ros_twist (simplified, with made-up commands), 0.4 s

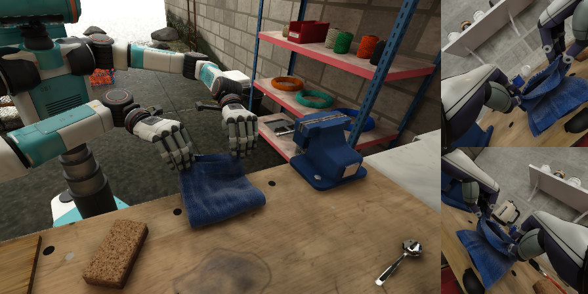R 639 -15 238, 66 -4 -75, 75 -3 66, 0, tips 15 38 123, 22 52 120, 3 51 124, -13 48 120, -28 49 106. L 711 76 234, 45 -48 -75, -52 54 -66, 0, tips 16 -39 123, 22 -54 121, 3 -48 123, -13 -48 120, -28 -50 106. Camera 914 -318 566, -44 69 -58, 84 55 2

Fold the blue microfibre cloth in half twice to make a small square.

right_twist: {linear: {x: 0.063, y: -0.054, z: 0.084}, angular: {x: 0.01, y: 0.17, z: 0.00}}
right_gripper: {position: 0.000}
right_thumb: {thumb_x: 0.000, thumb_y: 0.003, thumb_z: 0.001}
right_index: {index_x: 0.000, index_y: 0.000, index_z: 0.000}
right_middle: {middle_x: 0.000, middle_y: 0.000, middle_z: 0.000}
right_ring: {ring_x: 0.000, ring_y: 0.000, ring_z: 0.000}
right_little: {little_x: 0.000, little_y: 0.000, little_z: 0.000}
left_twist: {linear: {x: 0.075, y: -0.052, z: 0.089}, angular: {x: 0.09, y: 0.10, z: -0.01}}
left_gripper: {position: 0.000}
left_thumb: {thumb_x: 0.000, thumb_y: 0.000, thumb_z: 0.000}
left_index: {index_x: 0.000, index_y: 0.000, index_z: 0.000}
left_middle: {middle_x: 0.000, middle_y: 0.000, middle_z: 0.000}
left_ring: {ring_x: 0.000, ring_y: 0.000, ring_z: 0.000}
left_little: {little_x: 0.000, little_y: 0.000, little_z: 0.000}
